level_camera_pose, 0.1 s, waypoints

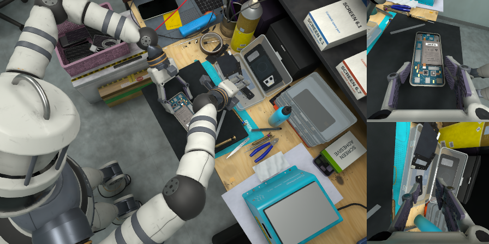R 181 851 360, 54 66 53, 47 -75 46, 35. L -16 883 317, 41 64 -64, -78 -12 -62, 73. Camera 928, 0 96 27, 100 0 0
R545713340554566553547425546035 L496721329541564436422488438073

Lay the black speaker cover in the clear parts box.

R531703322553567551548426547070 L496721329542565436423488438062
